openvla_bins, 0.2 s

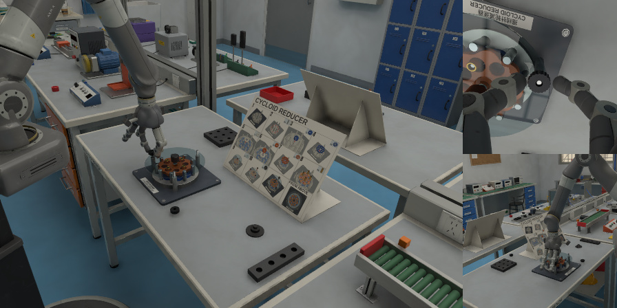R -290 -17 1305, -1 88 48, -74 -33 58, 33, tips 0 -30 176, 30 124 157, 0 27 178, -30 124 157. Base. Camera 722, 2 -87 -48

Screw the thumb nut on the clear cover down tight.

127 128 128 129 52 86 44 128 131 128 128 128 128 128 125 128 128 128 128 128 128 128
